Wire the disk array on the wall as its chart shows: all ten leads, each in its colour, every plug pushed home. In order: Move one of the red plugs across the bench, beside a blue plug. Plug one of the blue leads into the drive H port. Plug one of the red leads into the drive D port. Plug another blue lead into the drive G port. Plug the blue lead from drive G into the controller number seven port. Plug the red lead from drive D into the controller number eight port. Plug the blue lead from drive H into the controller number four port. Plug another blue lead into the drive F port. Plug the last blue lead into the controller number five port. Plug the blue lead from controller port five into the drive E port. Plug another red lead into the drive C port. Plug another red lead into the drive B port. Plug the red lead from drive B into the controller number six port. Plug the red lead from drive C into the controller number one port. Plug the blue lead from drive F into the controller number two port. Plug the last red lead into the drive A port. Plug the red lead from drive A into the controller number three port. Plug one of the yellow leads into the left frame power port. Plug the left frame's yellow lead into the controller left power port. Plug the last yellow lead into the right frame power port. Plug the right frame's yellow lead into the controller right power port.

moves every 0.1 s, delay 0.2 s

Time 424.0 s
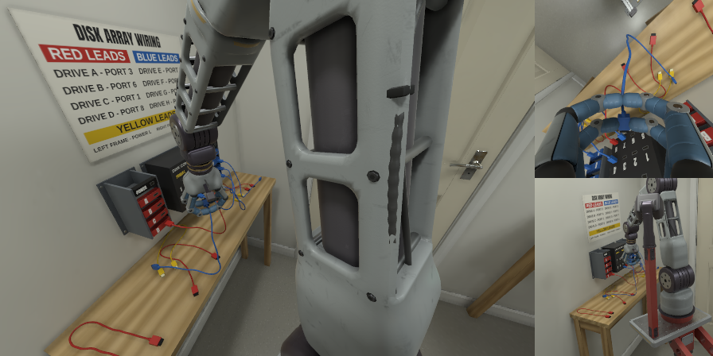C530 R459592363491599512419500441000t518493630i518505630m482514630r482486630e509473296

R494522527498469497500
R484519529499475498500
R474517529499481498500
R467514527500489499500
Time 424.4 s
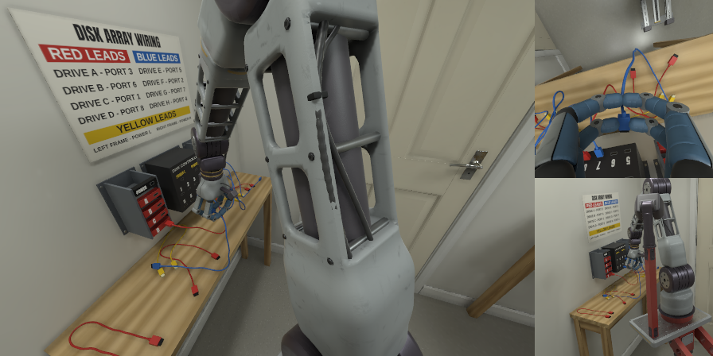C530 R459602372492600504453499412000t518493630i518505630m482514630r482486630e502479311

R464512523500495500500
R468509516
R474507512
R484503507501500500500
